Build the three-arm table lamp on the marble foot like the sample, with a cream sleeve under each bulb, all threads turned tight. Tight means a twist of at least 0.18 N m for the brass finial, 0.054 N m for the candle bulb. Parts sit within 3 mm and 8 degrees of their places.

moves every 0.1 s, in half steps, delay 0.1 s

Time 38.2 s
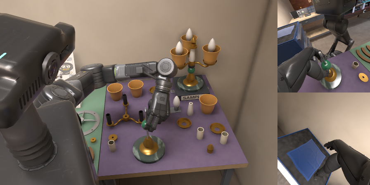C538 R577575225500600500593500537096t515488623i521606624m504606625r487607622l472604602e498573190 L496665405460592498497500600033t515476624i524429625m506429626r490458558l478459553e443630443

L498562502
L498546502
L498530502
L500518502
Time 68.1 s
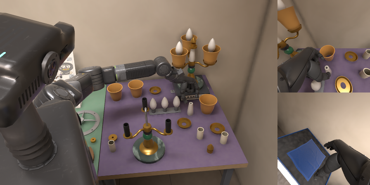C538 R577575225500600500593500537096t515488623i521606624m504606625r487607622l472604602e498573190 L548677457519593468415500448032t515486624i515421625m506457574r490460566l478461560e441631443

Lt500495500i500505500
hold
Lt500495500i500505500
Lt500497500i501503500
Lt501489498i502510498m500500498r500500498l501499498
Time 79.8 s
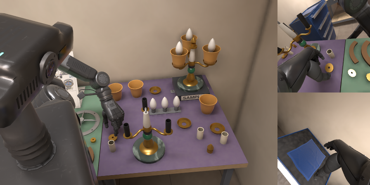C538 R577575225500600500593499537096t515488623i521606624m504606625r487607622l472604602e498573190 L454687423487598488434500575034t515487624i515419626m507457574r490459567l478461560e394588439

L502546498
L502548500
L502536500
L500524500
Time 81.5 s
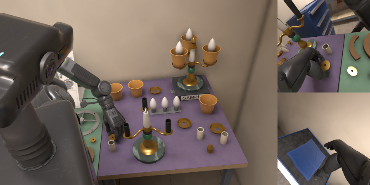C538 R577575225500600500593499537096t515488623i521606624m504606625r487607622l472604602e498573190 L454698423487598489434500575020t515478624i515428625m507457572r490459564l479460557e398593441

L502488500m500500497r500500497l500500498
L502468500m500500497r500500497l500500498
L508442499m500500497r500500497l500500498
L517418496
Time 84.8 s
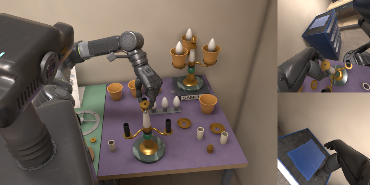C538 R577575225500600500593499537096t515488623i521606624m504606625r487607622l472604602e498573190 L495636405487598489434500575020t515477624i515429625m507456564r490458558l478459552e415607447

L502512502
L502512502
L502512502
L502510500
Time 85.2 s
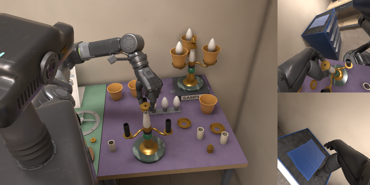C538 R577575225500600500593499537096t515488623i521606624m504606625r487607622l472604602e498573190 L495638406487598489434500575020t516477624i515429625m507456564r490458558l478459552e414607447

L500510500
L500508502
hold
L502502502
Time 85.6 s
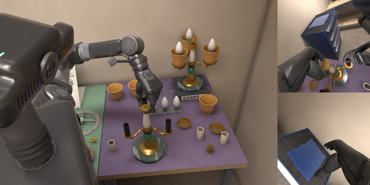C538 R577575225500600500593499537096t515488623i521606624m504606625r487607622l472604602e498573190 L495640406487598489434500575020t516477624i515429625m507456564r490458558l478459552e414607447

hold
hold
L502506502
L502510500
L500514500
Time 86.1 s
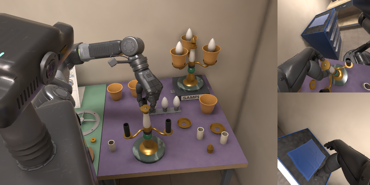C538 R577575225500600500593499537096t515488623i521606624m504606625r487607622l472604602e498573190 L495641405487598489434500575020t516477624i515429625m507456564r490458558l478459552e414607447

L500510502
L500506502
hold
hold
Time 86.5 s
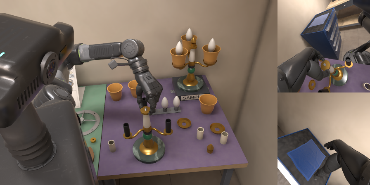C538 R577575225500600500593499537096t515488623i521606624m504606625r487607622l472604602e498573190 L495643405487598489434500575020t516477624i515429625m507456564r490458558l478459552e413607447

hold
L502500502t499497500i500504500
L502502502t500499500i500501500
Lt500501500i500499500
Lt500502500i500498500
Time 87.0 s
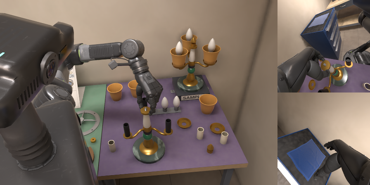C538 R577575225500600500593499537096t515488623i521606624m504606625r487607622l472604602e498573190 L495643405487598489434500575021t516478624i515428625m507456564r490458558l478459552e413607447

Lt500502500i500498500
L502496502t500503500i500497500
L504476502t500507500i500494500m500501504r500500502l500500502
L508454505500498500500i500494500m500500506
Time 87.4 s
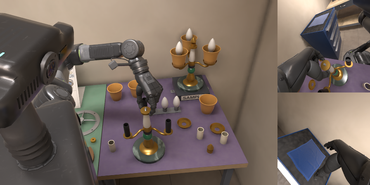C538 R577575225500600500593499537096t515488623i521606624m504606625r487607622l472604602e498573190 L495642406487598489434500575026t515481624i515425625m507456564r490458558l478459552e414607447

L519442506500488500500t500505500m500501507r500502506l501501505
L532442505502476500500i500498500m499500506r500501505
L540460502502466502500r500501505l501501504
L542480501502462502500r500500502l500500502
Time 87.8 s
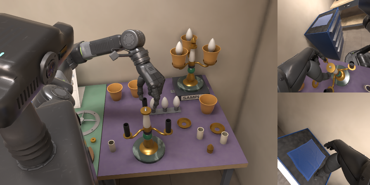C538 R577575225500600500593499537096t515488623i521606624m504606625r487607622l472604602e498573190 L500632406488599488426499567033t515487624i515420625m506457573r490459564l479460557e419609448

L542494499502460502500m500500501r500500502
L540498498504460502500l500500501
L541500496504458502500
L539500496502460502500
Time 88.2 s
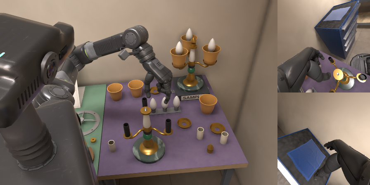C538 R577575225500600500593499537096t515488623i521606624m504606625r487607622l472604602e498573190 L508630406490599487410496544034t515487624i515420625m506457574r490460566l479461559e425611448

L541498496502460500500
L538500498504460500500
L538504498504458502500
L537508496502458502500
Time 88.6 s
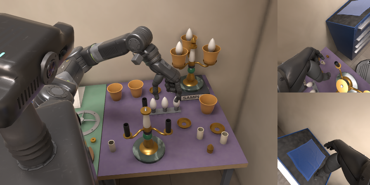C538 R577575225500600500593499537096t515488623i521606624m504606625r487607622l472604602e498573190 L516630405492599486402495517034t515487624i515420625m506457574r490460566l479461560e433613448

L534512498502460502500
L530514497504460502500
L528518499504462502500
L524520499504464500500
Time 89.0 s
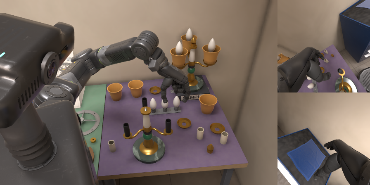C538 R577575225500600500593500537096t515488623i521606624m504606625r487607622l472604602e498573190 L523633404494599486401493489034t515487624i515420625m506457574r490460566l479461560e442616447

L520520498502468500500
L516520498502472500500
L518524500502470502500
L520528500502464502500e537510490
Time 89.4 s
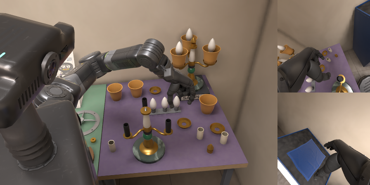C538 R577575225500600500593500537096t515488623i521606624m504606625r487607622l472604602e498573190 L527637403497599487406493467034t515487624i515420625m506457574r490460566l479461560e448619446

L522530500504460502500
L522530498504460502500
L524530499504460502500
L522530498502462502500
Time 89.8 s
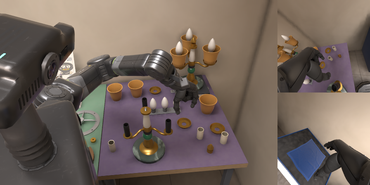C538 R577575225500600500593500537096t515488623i521606624m504606625r487607622l472604602e498573190 L532643403499599488418492443034t515487624i515420625m506457574r490460566l479461560e457622443

L520526498502466502500
L516522500502472502500
L516522500504472500500e534500486
L518526500504468500500e536488488
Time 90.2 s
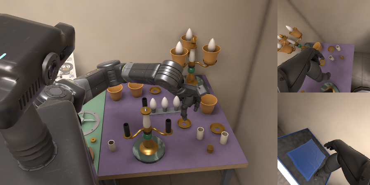C538 R577575225500600500593500537096t515488623i521606624m504606625r487607622l472604602e498573190 L536649403500599489434492426034t515487624i515420625m506457574r490460566l479461560e464624439

L520528498504464502500e539480488
L522530498502460502500e544478485
L524530499502460502500e546476481
L524532499502460502500e547474479
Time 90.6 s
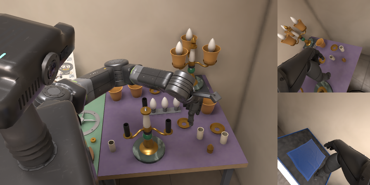C538 R577575225500600500593500537096t515488623i521606624m504606625r487607622l472604602e498573190 L541655402501600491455493411034t515487624i515420625m506457574r490460566l479461560e473620436

L524530499504460502500e547474477
L522532498504460502500e547474475
L522530498502460502500e547474471
L522530498502458502500e548472469
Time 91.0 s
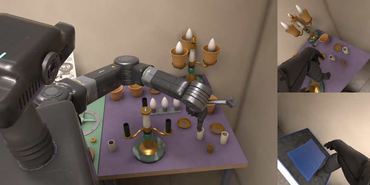C538 R577575225500600500593500537096t515488623i521606624m504606625r487607622l472604602e498573190 L546662401501600494482494402034t515487624i515420625m506457574r490460566l479461560e482615431

L522528498502460502500e546474467
L522530498504460502500e546482461
L524530499504460500500e545480459
L524532499504458502500e545478455
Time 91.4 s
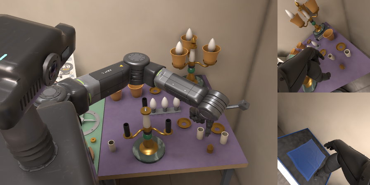C538 R577575225500600500593500537096t515488623i521606624m504606625r487607622l472604602e498573190 L551668401501600496510496401034t515487624i515420625m506457574r490460566l479461560e491610423

L522530498502460502500e543484452
L522530498502460502500e542488450
L522534498502462500500e542496446
L520540498504464500500e536514446
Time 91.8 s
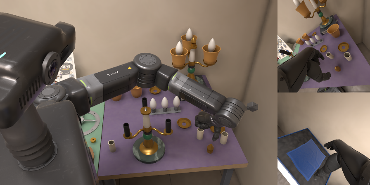C538 R577575225500600500593500537096t515488623i521606624m504606625r487607622l472604602e498573191 L556675400501600498538498408034t515487624i515420625m506457574r490460566l479461560e500608413

L514538500502474500500
L506538501500486500500
L502524502
hold
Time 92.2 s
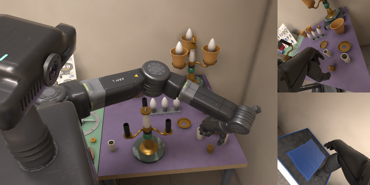C538 R578575225500600500593500537096t515488623i521606624m504606625r487607622l472604602e498573191 L559683400500600500552500415034t515487624i515420625m506457574r490460566l479461560e503612407

L498498500500500500500
hold
hold
Lt500495500i500505500
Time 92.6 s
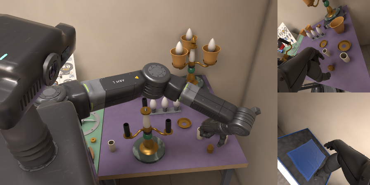C538 R577575225500600500593500537096t515488623i521606624m504606625r487607622l472604602e498573191 L559683400500600500552500415034t515487624i515420625m506457574r490460566l479461560e503613407

hold
Lt500495500i500505500
Lt500498500
Lt500494499i500507499m500500498r500500498l500500498
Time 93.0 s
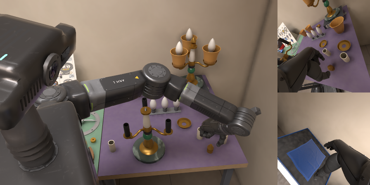C538 R577575225500600500593500537096t515488623i521606624m504606625r487607622l472604602e498573191 L559683400500600500552500415026t516482624i515425625m506457574r490460566l479461560e503613407

Lt499500500i500501500m500500501r500501500l500501500
L498506500t500496500i500504500m500500499r500500499l500500499
L498522498t500501501i500497501m500500501r500500501l500500501
L498538498i500498500
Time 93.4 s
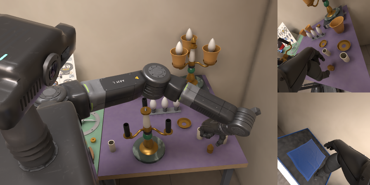C538 R577575225500600500593500537096t515488623i521606624m504606625r487607622l472604602e498573191 L559685400500600500552500415021t515479624i515428625m506457573r490460565l478461559e503614406

L498548500
L498544502t500501500
L498530502
L498514500
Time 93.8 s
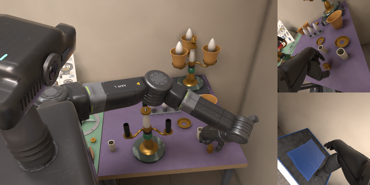C538 R577575225500600500593500537096t515488623i521606624m504606625r487607622l472604602e498573191 L559693400500600500552500415024t515481625i515426625m506457574r490460566l478461560e504619404

L498506500
hold
hold
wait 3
L494496501
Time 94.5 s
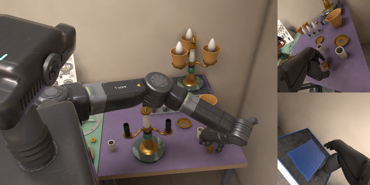C538 R577575225500600500593500537096t515488623i521606624m504606625r487607622l472604602e498573191 L559694399500600500552500415025t515481625i515426625m506457574r490460566l478461560e504619403

hold
L496496502
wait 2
Lt500494500i500505500
Lt500488500i500511500
